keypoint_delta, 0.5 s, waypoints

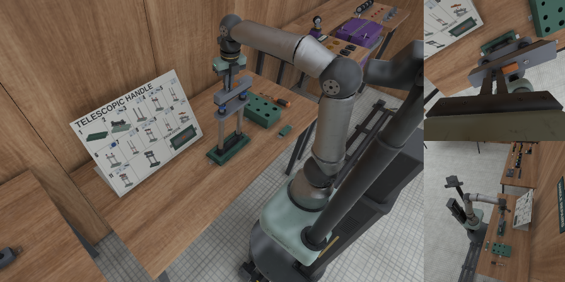R 63 568 794, 0 100 0, 91 0 43, 8. Base. Camera 1633, 0 74 67, 100 0 0

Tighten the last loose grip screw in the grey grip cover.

R500500500508500522491500476 B500500500
